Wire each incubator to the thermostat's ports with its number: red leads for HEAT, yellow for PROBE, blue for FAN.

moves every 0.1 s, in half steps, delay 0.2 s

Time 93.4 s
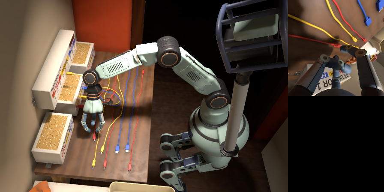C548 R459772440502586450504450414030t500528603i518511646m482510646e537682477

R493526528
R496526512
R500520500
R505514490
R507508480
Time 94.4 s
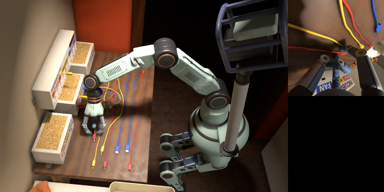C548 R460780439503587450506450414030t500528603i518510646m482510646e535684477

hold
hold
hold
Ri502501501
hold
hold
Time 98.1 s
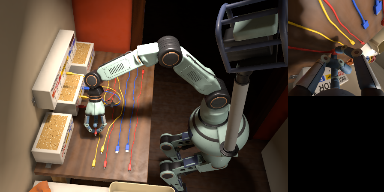C548 R465770437503586450505450414017t500528602i511499642m489500642e543676476

R604494515500508500500
R601494520500508500500
R597494526501508497500
R596494534501508497500
R594494546499510498500
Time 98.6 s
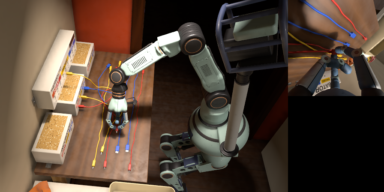C548 R492768441498587450498450413017t500528602i511499642m489500642e565661479

R586492558500514500500
R578492565502514499500
R570492572501516497500
R564488579501518497500
R552474581501520497500
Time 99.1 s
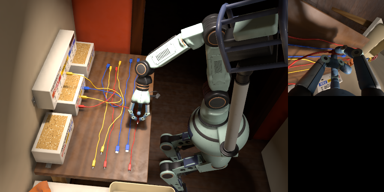C548 R516766456492587451488450414017t500528602i511499642m489500642e587653481

R534460575501524497500
R511452553501530497500
R493448533502534499500
R476442515500536500500
R465434504499536498500
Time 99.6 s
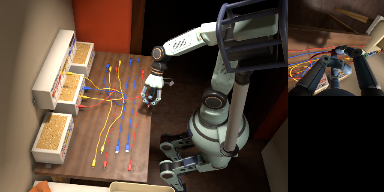C548 R525757474481587454467450420017t500528602i511499642m489500642e603651475

R456430497499536498500
R448430492500536500500
R442434488500536500500
R438440487500538500500
R430448485500538500500
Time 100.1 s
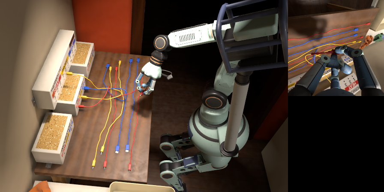C548 R513739474467587463442451435017t500528602i511499642m489500642e611652475

R425456483498538501500
R422464480498538501500
R417470478498538501500
R410476476500538500500
R408484477500538500500
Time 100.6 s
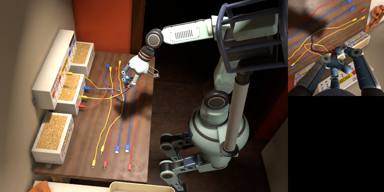C548 R493726470457587477423451459017t500528602i511499642m489500642e603651481

R406488477499538503500
R407488479499538503500
R406492482500534500500
R405496486500528500500
R405500491499522503500
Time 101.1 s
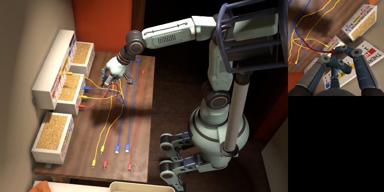C548 R467722464451587493414451488017t500528602i511499642m489500642e580655480

R406502495499520503500
R407504496501518502500
R415508500501514502500
R434512501
R456512503
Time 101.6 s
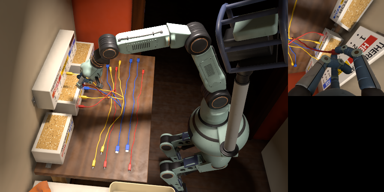C548 R441722462451587503413451505017t500528602i511499642m489500642e555666475

R480508503
hold
hold
hold
hold
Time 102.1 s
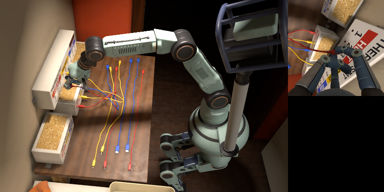C548 R433725463450587504413450507017t500528602i511499642m489500642e550670474

hold
hold
R495508491499502503500
R489520481500502504500
R484530474500502506500
R483534472501502508500
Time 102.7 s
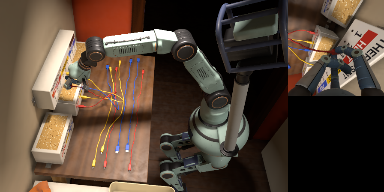C548 R432726461449586504414449508017t500528602i511499642m489500642e550670473

R487526482
R488514492501500504500
R489506500501500502500
R492502501
R494500502
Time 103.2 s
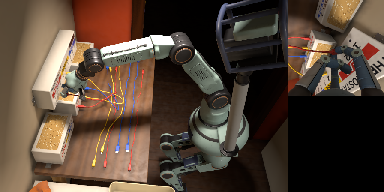C548 R428732457445584505417445508017t500528602i511499642m489500642e547672472

R494500502
R492500501
R492500501
R494500500
hold
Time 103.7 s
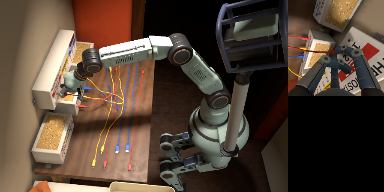C548 R427732457445584505417445508017t500528602i511499642m489500642e546673471

hold
hold
hold
hold
hold
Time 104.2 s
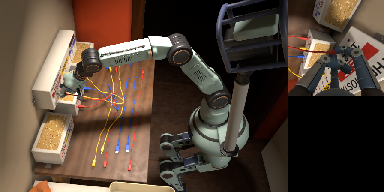C548 R427732457445584505417445508017t500528602i511498641m489499642e546674471

hold
hold
hold
hold
R493502503500498506500
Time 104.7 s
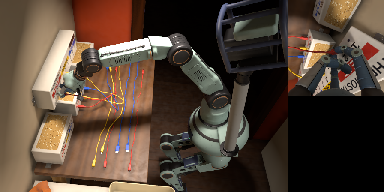C548 R427732457445584505417445508017t500528602i511498641m489499642e546674471

R491504504500494513500
R488502502
R485502501500498504500
R481502501
R481504501
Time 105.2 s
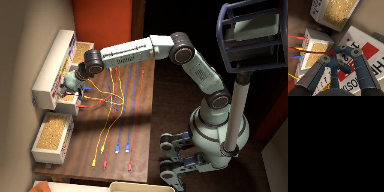C548 R426732457441581503420441505018t500528602i511496640m489498641e547672472

hold
R485504501
hold
hold
hold
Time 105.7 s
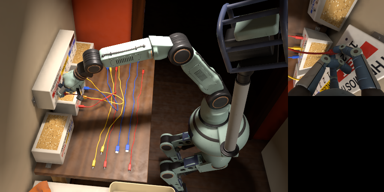C548 R424732457440580503420440506019t500528602i511493639m489495639e546673472

R497506499
R508506499
R506506500
hold
hold
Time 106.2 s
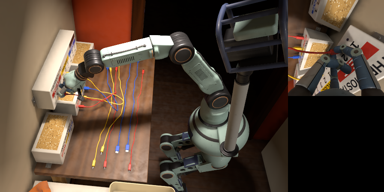C548 R426733457440580503420440505018t500528602i511496641m489498641e548672472

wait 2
Ri510506499m490506499
hold
Ri510506498m490506498
Ri512508502m488508502
Ri504507505m496506505
Ri497505505m503504505
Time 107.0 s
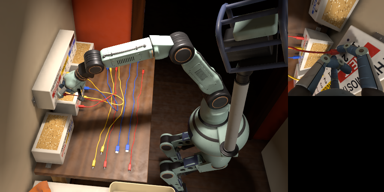C548 R425733457440580503420440505029t500528602i520502639m480504639e548672472

Ri494503504m506502504
Ri495502503m505501503
hold
Rm502501502
Ri499501501m502502502
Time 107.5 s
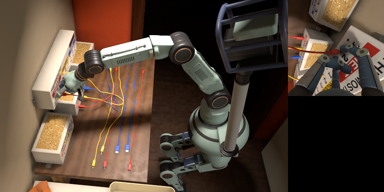C548 R425733457440580503420440505031t500528602i519510646m481509646e548672472

Ri499502502m502503502
R500500500m502504501
R502496499i499503501m501505500
R504494499i499503499m500506498
R515498499502500499500i500502498m498505498
R525504499503502501500i501499499m497498500
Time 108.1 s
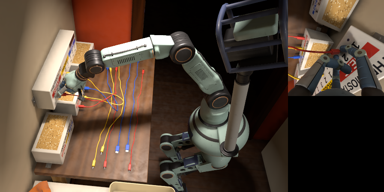C548 R426732457440580503420440505030t500528602i518511648m484511647e548671472

R530506500
R524506502m499496500
Rm501499500
R502502499
hold
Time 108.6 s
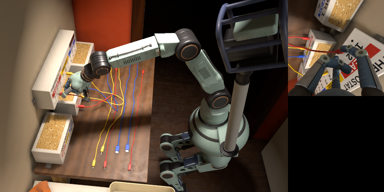C548 R432733457439579504421439505031t500528602i518511647m481510646e553667473

R500500500
R504502500
R513506500
R513506500501500502500
hold
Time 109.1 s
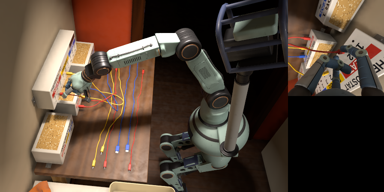C548 R433733457440580504421440505031t500528602i518511647m482511647e554667473

hold
hold
Ri488493499m512493499
hold
Ri489493499m511493499
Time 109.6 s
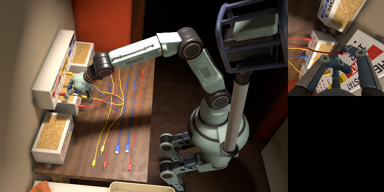C548 R434734457439579505421439505028t500528602i517510647m484510647e555666473

hold
Ri493496498m507496498
Ri489495495m510496495
Ri486494493m513495493
Ri484494491m515495491
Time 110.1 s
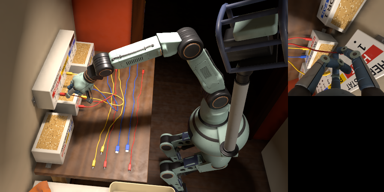C548 R434734457439579505421439505015t500528602i509504647m491504647e555666473

Rt500500499i482494489m517495489
Ri482495488m519496488
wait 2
R496500501
R490500502
R487498499
R484498497t500500501i496504500m504505500
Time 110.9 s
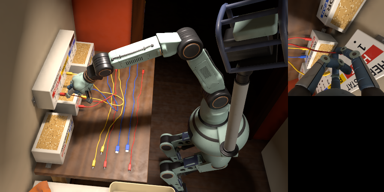C548 R433734457439579505421439505013t500528601i508501645m492501645e554667473

R482498498i494508501m507509501
R480498499i491514501m510515501
R481500501i490516501m512515500
R477498502i490516500m512515499
R471498502i490516499m512514498
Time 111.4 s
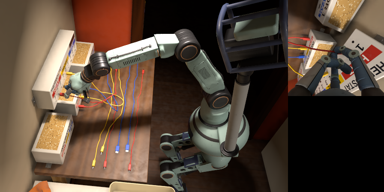C548 R431734457440580505420440505014t500528602i508498646m491499646e552669472

R469498503
R471498502
hold
hold
hold
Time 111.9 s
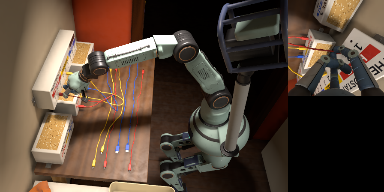C548 R429733457440580505420440505015t500528602i508496645m492496645e550670472

R485504501
R492504501
R498504501
R500504500
R498502501
hold
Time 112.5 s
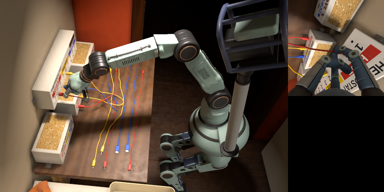C548 R431733457440580505420440505014t500528602i509501647m492502647e552668473

hold
hold
Ri510506499m490506499
hold
Ri510506499m490506499
Ri511506501m488507500
